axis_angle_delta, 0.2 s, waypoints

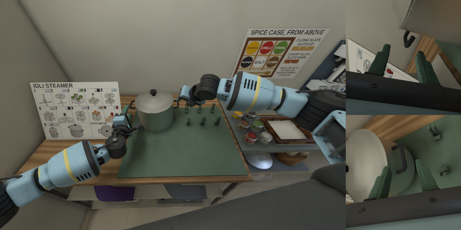R 639 -171 178, 63 23 -74, -18 -89 -42, 44. L 655 108 144, 99 -15 -6, -7 -6 -100, 46. Base. Head -12 45. Camera 165 -17 571, 69 -15 -71, -21 -98 0

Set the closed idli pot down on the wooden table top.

right position: 0.0 0.0 0.0; gripper: 4.5
left position: 0.3 0.1 -1.2; rotation: 0.59 -0.72 -0.36 6.1
base: 0.0 0.0 0.0
